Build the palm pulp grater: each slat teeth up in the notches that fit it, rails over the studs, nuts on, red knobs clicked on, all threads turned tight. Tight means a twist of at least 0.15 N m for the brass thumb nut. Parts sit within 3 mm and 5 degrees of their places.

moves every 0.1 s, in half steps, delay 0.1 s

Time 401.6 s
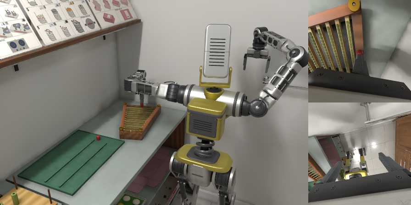C525 R647634645500600500590501456110e671594579 L478720725500600501544499590000e466657654

L498520499
L498510499
L498498499497500501532
L500494500
hold
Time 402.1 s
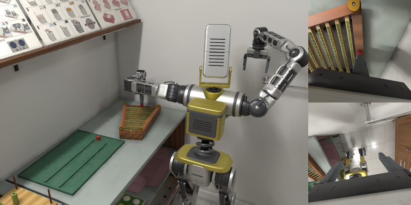C525 R647634646500600500590500456110e671594579 L478720725500600500544500590003e466657654

hold
L500502500
L500512500
L498520499
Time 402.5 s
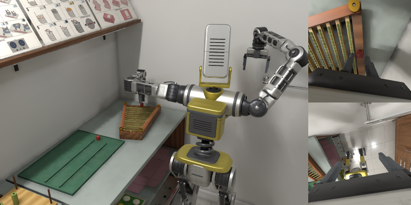C525 R647634646500600500590500456110e671594579 L478720725500600500544500590032e466657654

L500522500
L500520500
L500512500
hold
